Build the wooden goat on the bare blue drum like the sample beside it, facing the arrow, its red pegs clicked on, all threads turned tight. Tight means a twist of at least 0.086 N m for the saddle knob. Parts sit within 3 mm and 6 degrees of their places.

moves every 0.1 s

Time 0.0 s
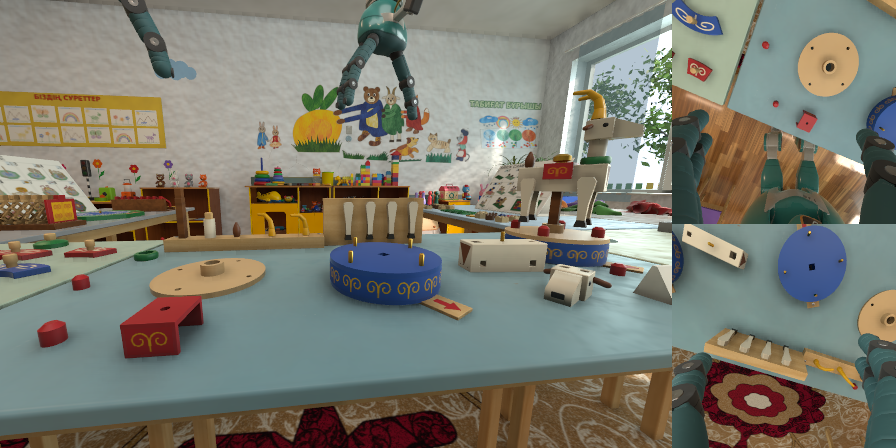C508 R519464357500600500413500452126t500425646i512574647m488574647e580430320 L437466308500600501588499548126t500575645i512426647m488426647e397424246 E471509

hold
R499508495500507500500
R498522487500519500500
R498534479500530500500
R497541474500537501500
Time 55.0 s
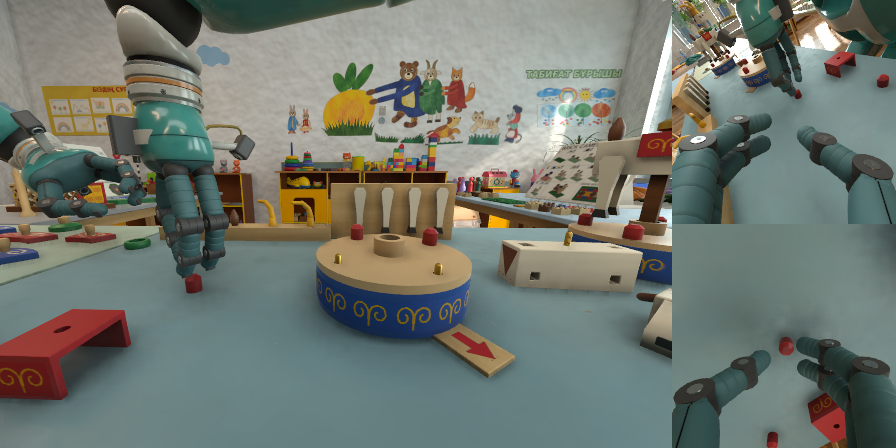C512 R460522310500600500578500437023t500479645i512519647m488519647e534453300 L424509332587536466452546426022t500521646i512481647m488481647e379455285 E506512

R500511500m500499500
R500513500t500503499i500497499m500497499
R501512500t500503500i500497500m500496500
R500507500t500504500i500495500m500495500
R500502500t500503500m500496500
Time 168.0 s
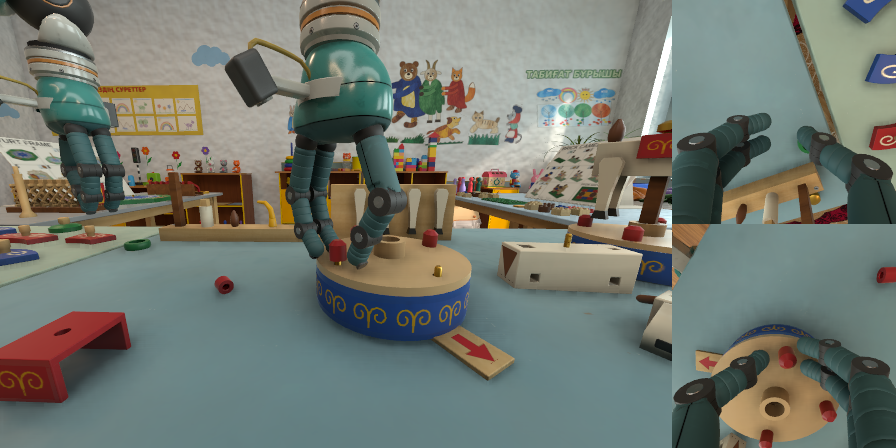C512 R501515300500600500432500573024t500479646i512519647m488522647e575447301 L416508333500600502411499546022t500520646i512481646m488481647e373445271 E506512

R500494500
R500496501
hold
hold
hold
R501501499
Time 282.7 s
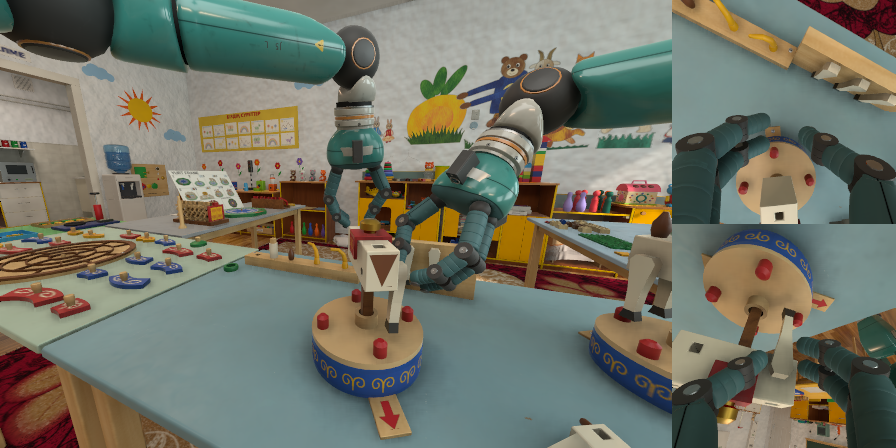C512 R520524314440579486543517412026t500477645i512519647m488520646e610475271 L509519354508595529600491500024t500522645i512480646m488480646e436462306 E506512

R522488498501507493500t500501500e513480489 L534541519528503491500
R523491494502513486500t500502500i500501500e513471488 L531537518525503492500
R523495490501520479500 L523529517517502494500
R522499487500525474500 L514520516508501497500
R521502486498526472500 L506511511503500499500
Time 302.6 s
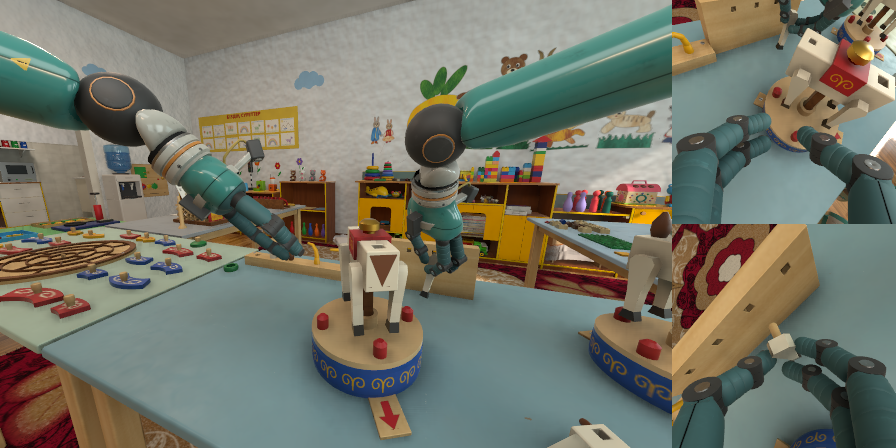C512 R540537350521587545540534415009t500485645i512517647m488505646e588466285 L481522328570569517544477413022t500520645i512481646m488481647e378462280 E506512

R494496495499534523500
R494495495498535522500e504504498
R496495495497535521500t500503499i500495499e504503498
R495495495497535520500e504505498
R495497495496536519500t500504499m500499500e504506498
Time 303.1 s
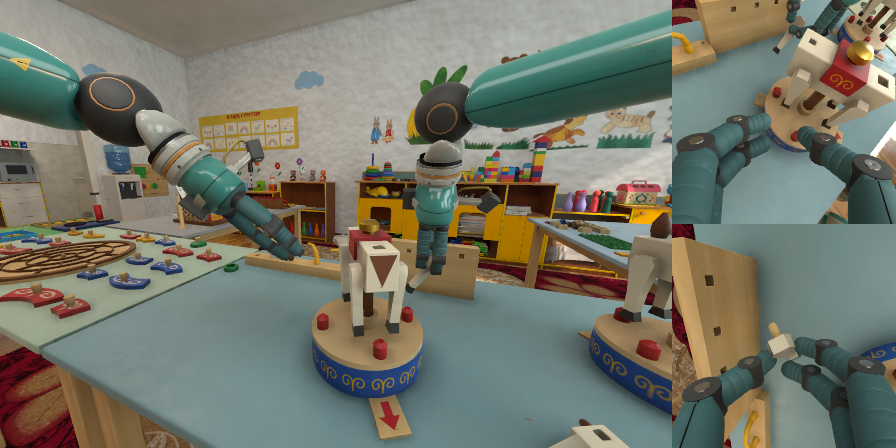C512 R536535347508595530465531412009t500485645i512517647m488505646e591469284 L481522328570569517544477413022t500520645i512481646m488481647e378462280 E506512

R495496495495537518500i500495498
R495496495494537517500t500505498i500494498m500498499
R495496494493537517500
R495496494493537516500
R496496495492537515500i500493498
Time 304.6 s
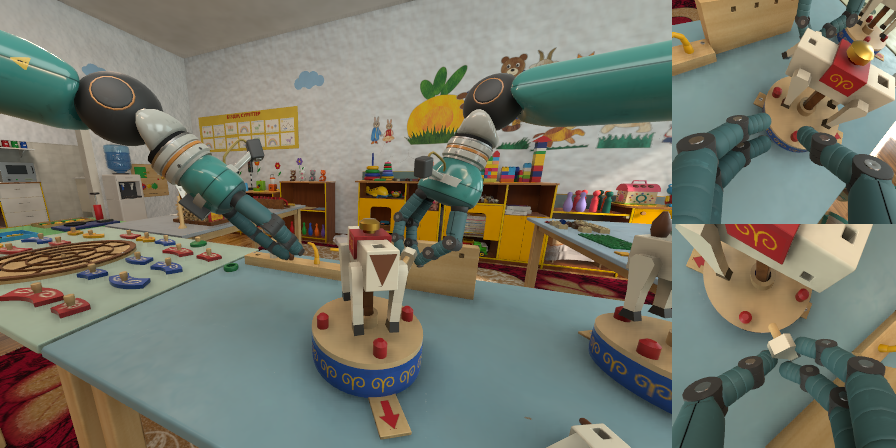C512 R527528337458591501454478586007t500486645i512517647m488503645e600478279 L481522328570569517544477413022t500520645i512481646m488481647e378462280 E506512

R495497494479534510500e507503494
R495497494478533510500
R495497495479531509500
R491498495484524507500
R489501495489516504500
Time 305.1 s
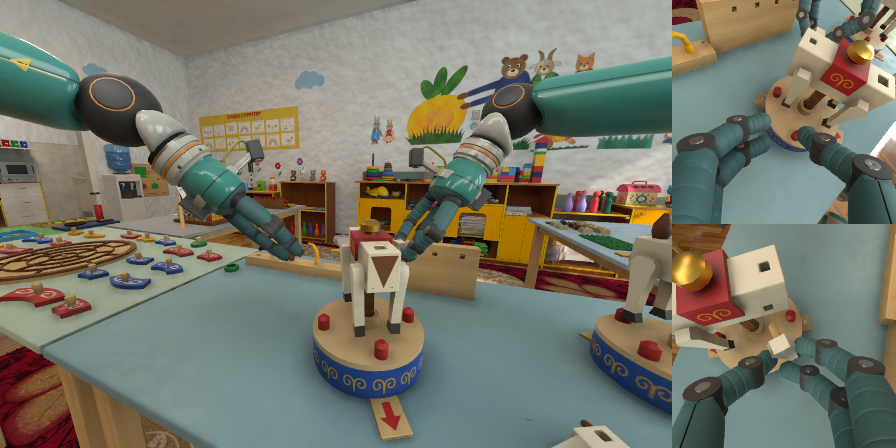C512 R526527338442582498512511599007t500486645i512517647m488503645e605482280 L484524332570569517544477413022t500520645i512481646m488481647e381464285 E506512

R493502496493508502500
R498503499497503501500
hold
hold
R502503500
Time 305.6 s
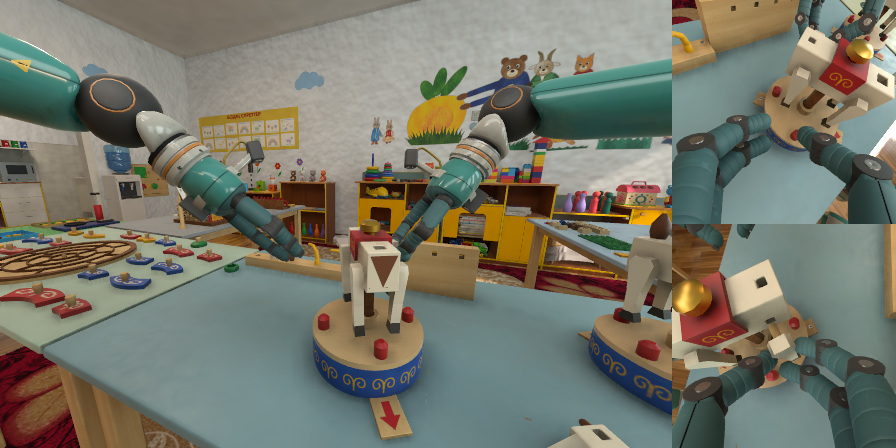C512 R521526333441580498519517597007t500486645i512517647m488503645e603481276 L481523328570569517544477413022t500520645i512481646m488481647e379462281 E506512

Re502492500
Re502485501
Re502481501
Re501484501
hold
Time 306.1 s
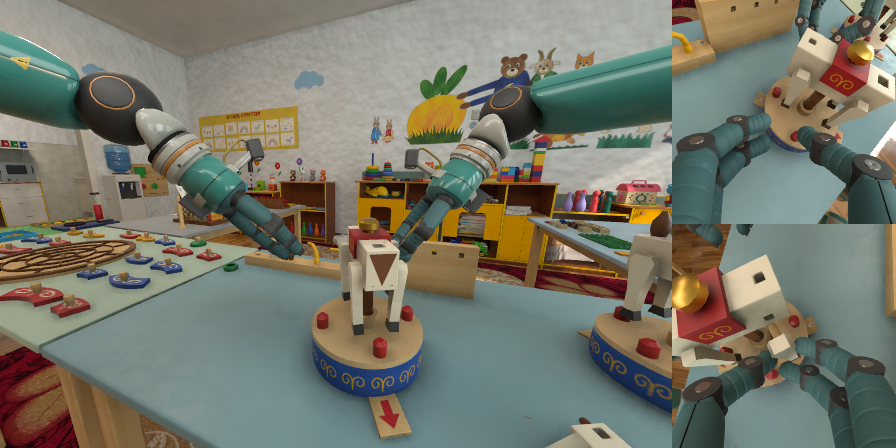C512 R521526333441580497519517597007t500486645i512517647m488503645e603474277 L481522328570569517544477413022t500520645i512481646m488481647e378462280 E506512

hold
hold
R499500498501505500500
R498500496502509499500
R499500497501506499500 L500500500
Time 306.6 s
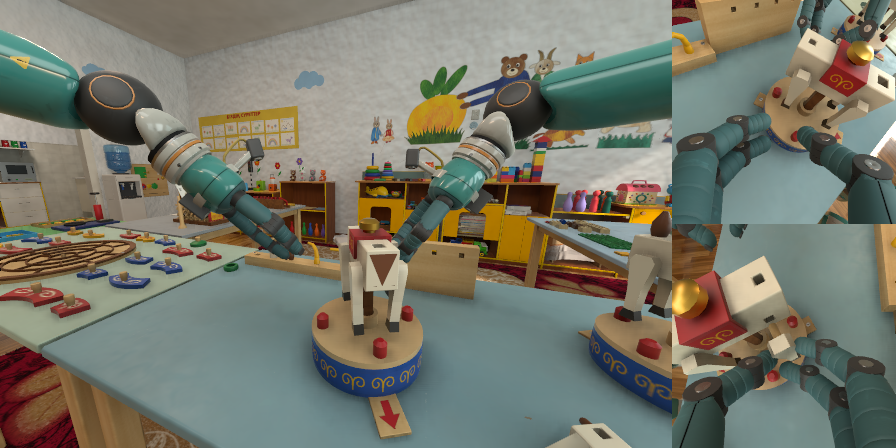C512 R521526332441581503527516595007t500486645i512517647m488503645e605473275 L481522328570569517544477413022t500520645i512481646m488481647e378462280 E506512

R499500499501502500500
R496500500
R493501499
R492500499
R492500499
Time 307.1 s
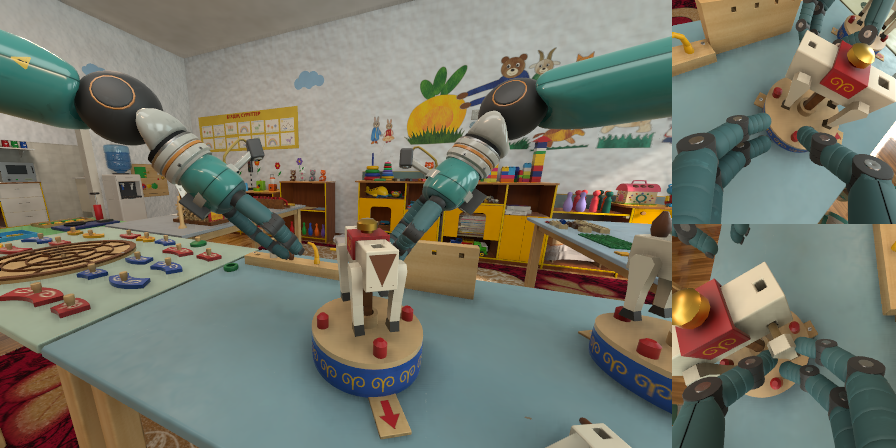C512 R518526332441581504527515595007t500486645i512517647m488503645e605472276 L481522328570569517544477413022t500520645i512481646m488481647e378462280 E506512

R491500499
R492501499
R495500499
R499500500
hold
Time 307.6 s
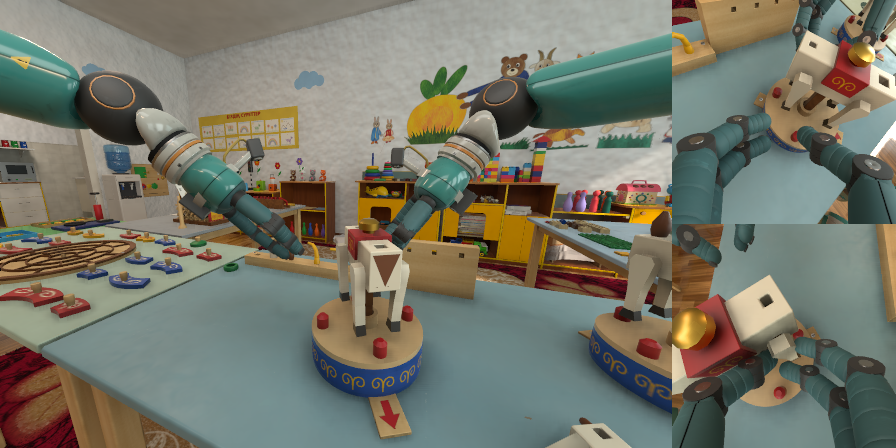C512 R515526332441581504527515595007t500486645i512517647m488503645e603472277 L481522328570569517544477413022t500520645i512481646m488481647e378462280 E506512

hold
hold
Rt500503499i500494498
Rt500501500i500498499
Rt500499500i500501500m500501500
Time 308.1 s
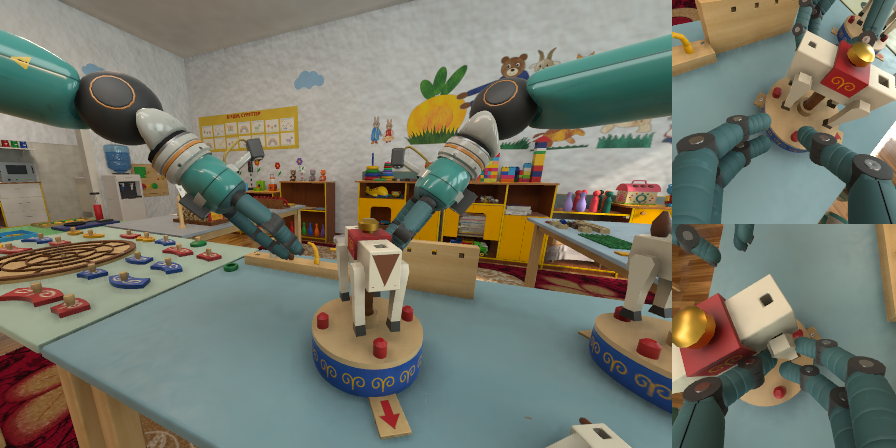C512 R515526332441581504527515595008t500485645i512517647m488503645e603473277 L481522328570569517544477413022t500520645i512481646m488481647e378462280 E506512

Rt500498500i500502500m500503500
Rt500497500i500503500m500504500
Rt500496500i500504500m500505500
Rt500495500m500513501
Rt500497500i500500499m500512502
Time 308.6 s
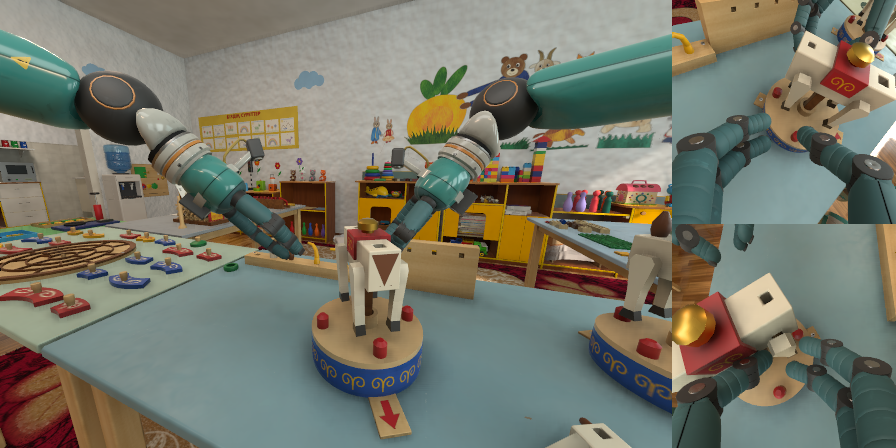C512 R515526332441581504527515595019t500480645i512522647m488511645e603473277 L481522328570569517544477413022t500520645i512481646m488481647e378462280 E506512

Rm500510501
Rm500505501
Ri500499500
R505500501m500502500
R509500501t500504500i500497500m500497500
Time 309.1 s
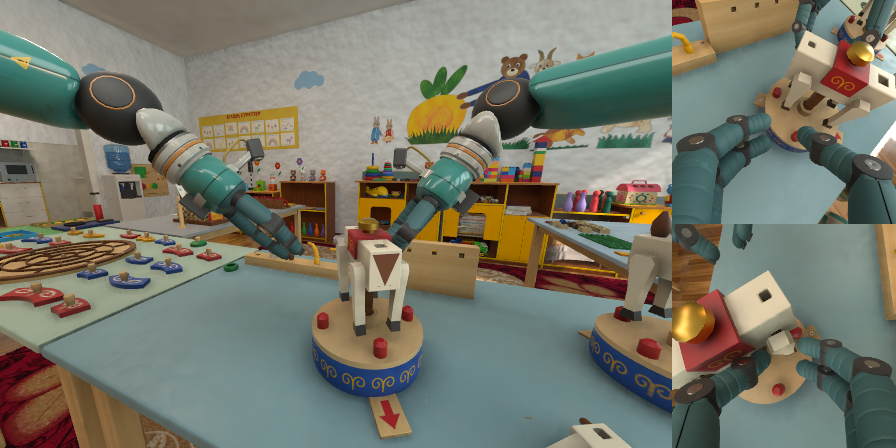C512 R517526332441581504527515595022t500480645i512520646m488519646e603473276 L481522328570569517544477413022t500520645i512481646m488481647e378462280 E506512

R509500500499497502500i500495500m500496500
R506499499498493505500t500505500
R503498498498491507500t500505500i500496500m500496500e500508499
R501498497498490508500t500504500i500495500m500496500
R501499498499493505500t500505500m500496500
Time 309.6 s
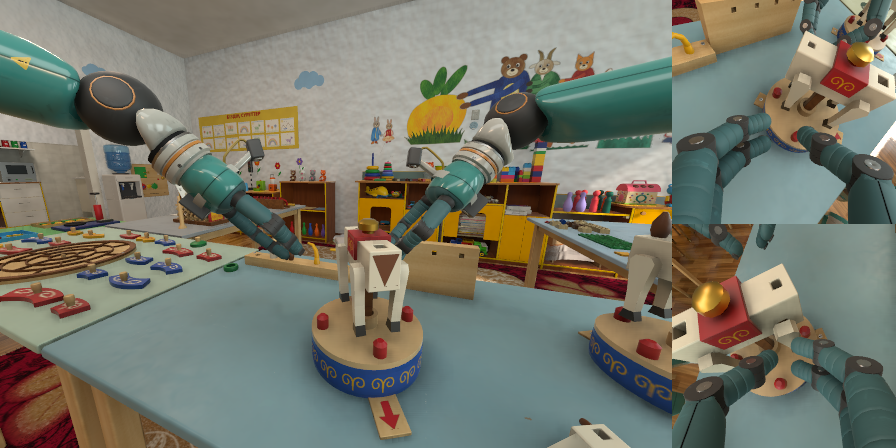C512 R519525331433574493512520597009t500487645i512514646m488513646e604476276 L481522328570569517544477413022t500520645i512481646m488481647e378462280 E506512

R501501499500498502500t500505500i500495500m500495500
R500500500i500495500m500495500
Rt500505500i500495500m500495500
R498501500t500505500i500495500m500495500
R496501499i500495500m500496500
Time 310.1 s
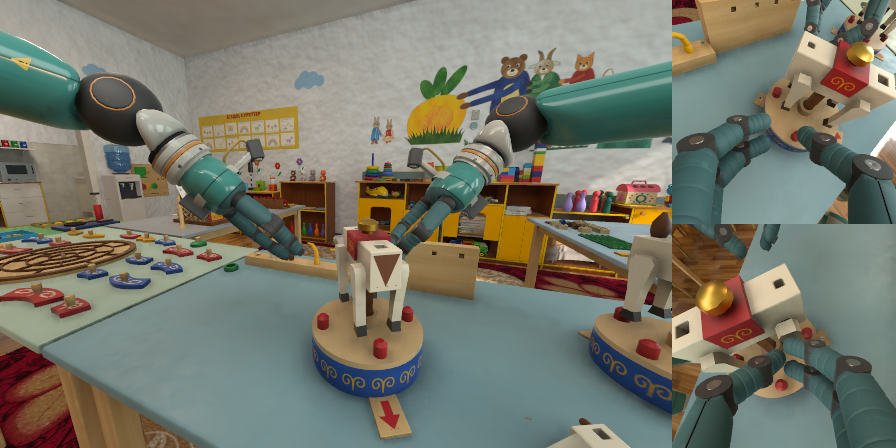C512 R519525330433574493511520597000t500494645i512507647m488506647e604477275 L481522328570569517544477413022t500520645i512481646m488481647e378462280 E506512

R494501499t500503499i500497499m500497499
R493501499t500505498i500495498m500495498
hold
R499499500t500503499i500498499m500498499
R505499501t500502499
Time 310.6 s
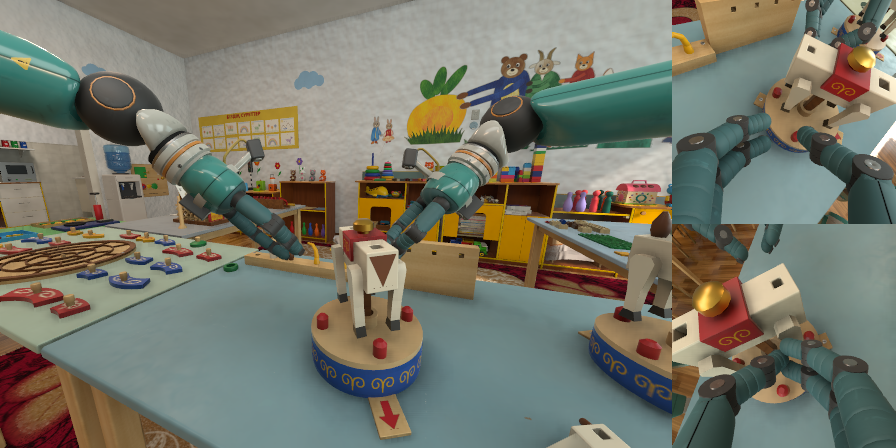C512 R517525330433574493511520597000t500495645i512505646m488504646e603477276 L481522328570569517544477413022t500520645i512481646m488481647e378462280 E506512

R511499502
R515500503
R516501503
R512502502
R507503501499500500500
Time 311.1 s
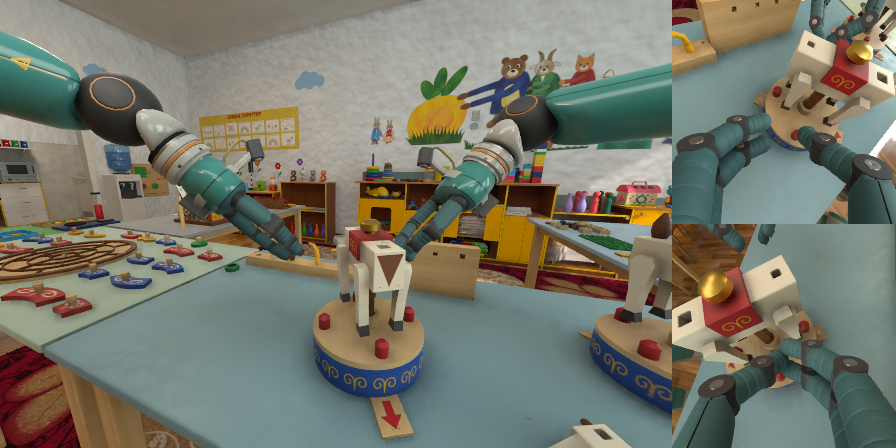C512 R525526335433574493512519597000t500495645i512505646m488505646e608479278 L484524333570569517544477413022t500520645i512481646m488481647e381464286 E506512

R504503501
hold
Re500496500
Re500489501
Re500482502
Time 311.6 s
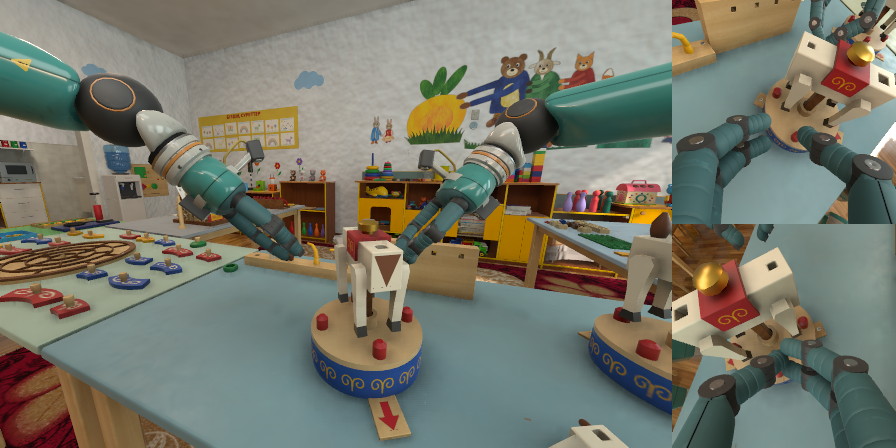C512 R523526331433574492511520597000t500495645i512505646m488505646e605476274 L482522328570569517544477413022t500520645i512481646m488481647e378462280 E506512

Re499480502
Re498480502
Re497480502
R500501500e496481503
Re496483502
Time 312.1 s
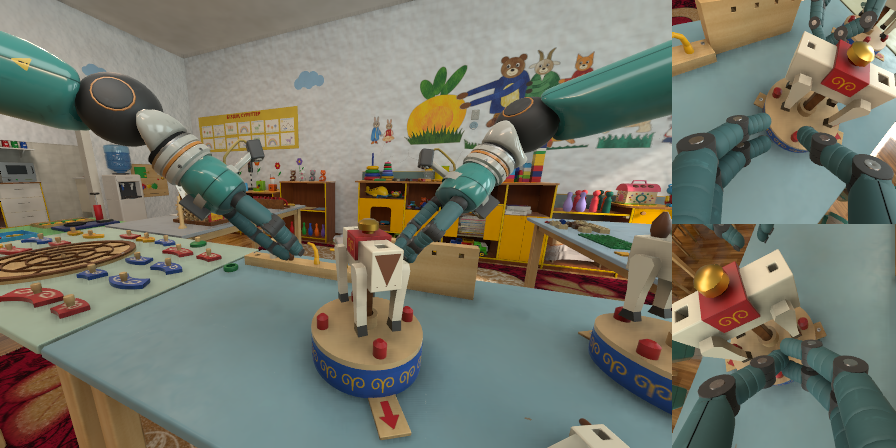C512 R523525331433574492511520597000t500495645i512505646m488505646e604464276 L481522328570569517544477413022t500520645i512481646m488481647e378462280 E506512

hold
hold
hold
hold
R500500500
R500499500500498499500i500499500
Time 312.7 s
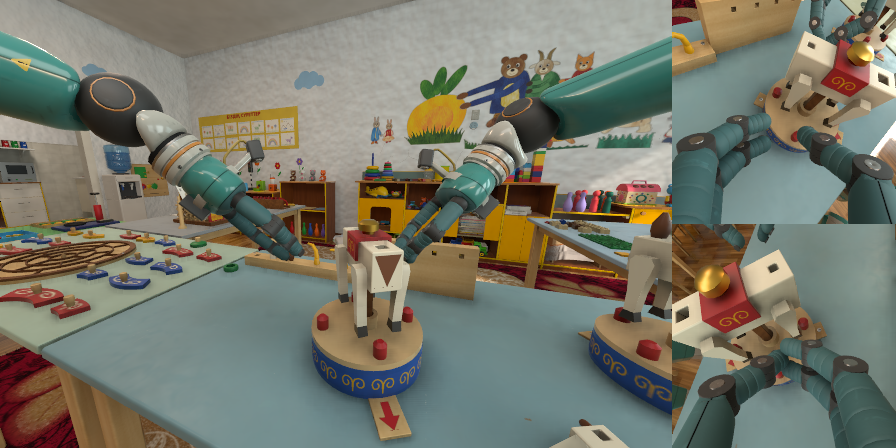C512 R523525331433574492511520597000t500495645i512505646m488505646e604463276 L481522328570569517544477413022t500520645i512481646m488481647e378462280 E506512

R500491501501489496500t500491502i500509502m500509502
R499482502503478492500t500471503i500523503m500523503
R497474502505469488500t500458500i500536501m500536501e463481521
R496470501507463486500t500465499e455477522
R496469501509460487500t500479498i500525498m500525498e454478518
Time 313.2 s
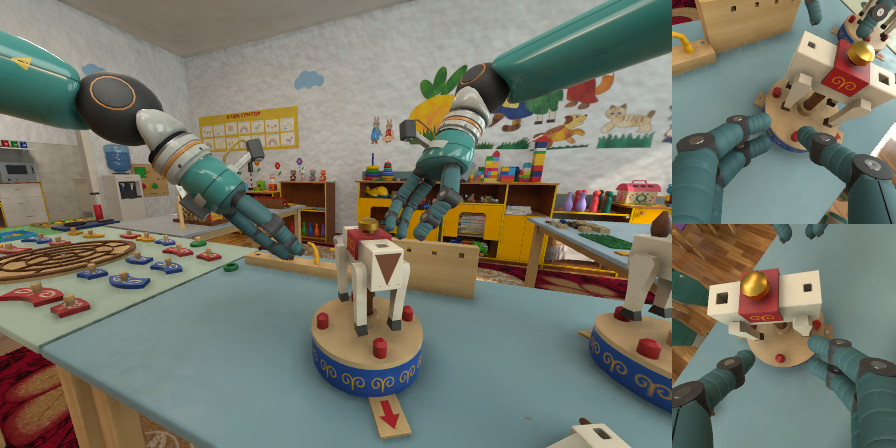C512 R523515331455585473470514594057t500459647i512534648m488534648e589455284 L481522328570569517544477413022t500520645i512481646m488481647e378462280 E506512

R494471501510460488500e456480513
R485481500512460490500e459482509
R476492500514460492500e462486507
R472500500515460494500e468489504
R472505499515460496500
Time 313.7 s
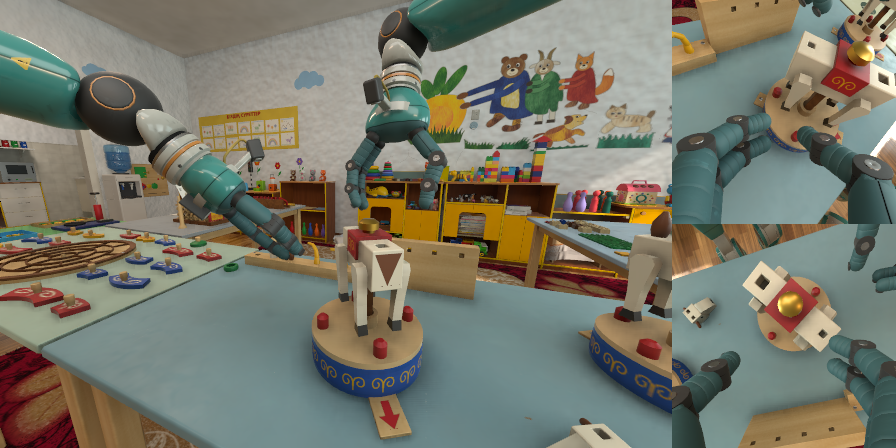C512 R514507332493597476413506549079t500451646i512548647m488547647e568446289 L481522328570569517544477413022t500520645i512481646m488481647e378462280 E506512

R478515498515461499500
R485522499515463502500
R490521499512469503500
R492516499509477503500e506502500
R496509500505488502500
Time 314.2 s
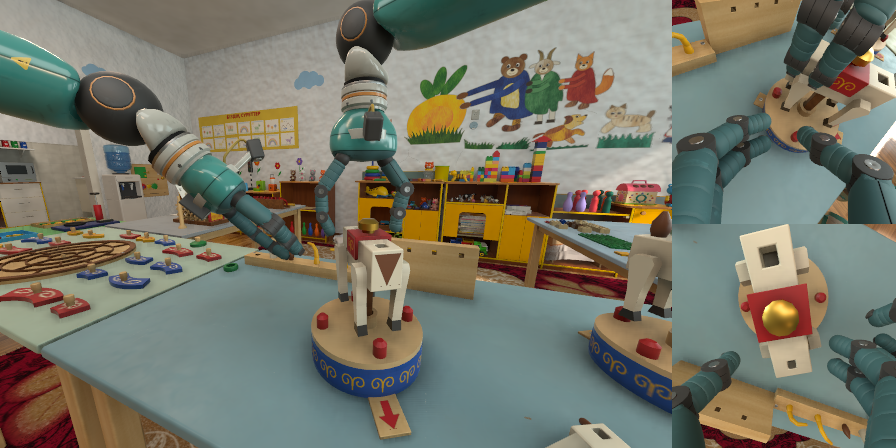C512 R506516331500600499401500489079t500451646i512548647m488548647e567448290 L481522328570569517544477413022t500520645i512481646m488481647e378462280 E506512

hold
hold
hold
R500507500
R500515500
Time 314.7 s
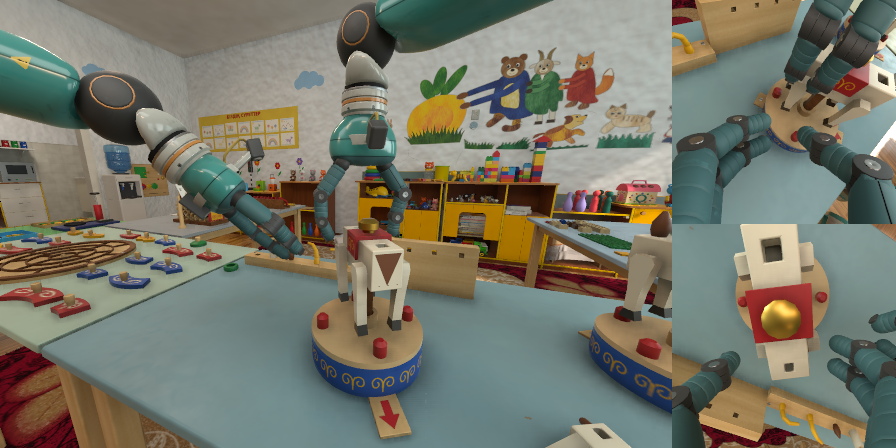C512 R506518332499600501401499487079t500451646i512548647m488548647e568448290 L481522328570569517544477413022t500520645i512481646m488481647e378462280 E506512

R500518500
R500516500
R501510499
hold
hold
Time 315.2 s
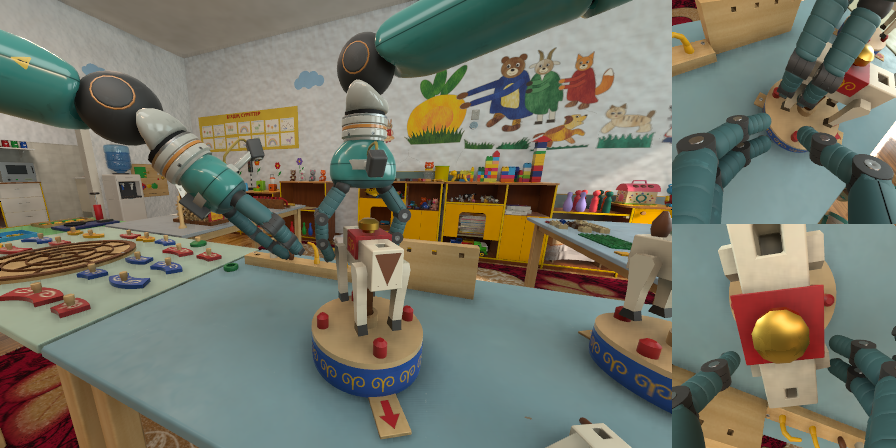C512 R506524331499600501401499487079t500451646i512548647m488548647e568452290 L481522328570569517544477413022t500520645i512481646m488481647e378462280 E506512

R500500501t500505500i500496500m500496500
Rt500512500i500488500m500488500
hold
Rt500500499i500499500m500499500
Rt500504499i500496499m500496499
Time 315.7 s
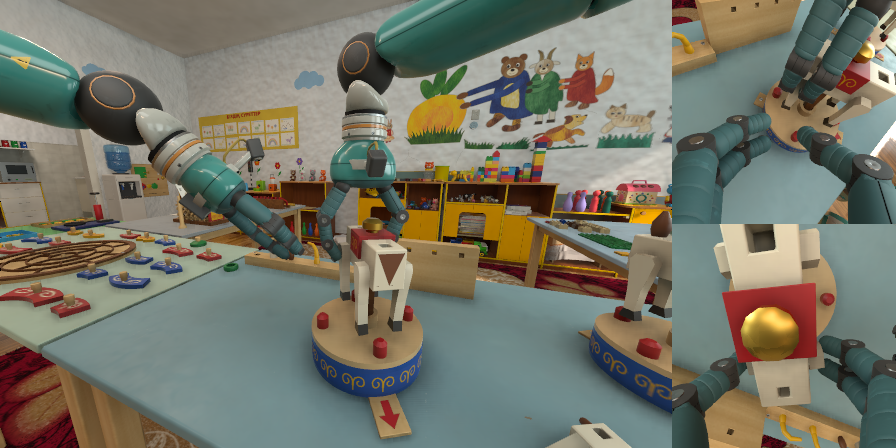C512 R506524332499600501401499487062t500460646i512540647m488539647e568452291 L481522328570569517544477413022t500520645i512481646m488481647e378462280 E506512

Rt500505499i500496499m500496499
hold
Ri500496500m500496500
hold
Rt500501500i500499500m500499500
Rt500499500i500501500m500502500
Rt500497500i500503500m500503500
Rt500496500i500504500m500505500
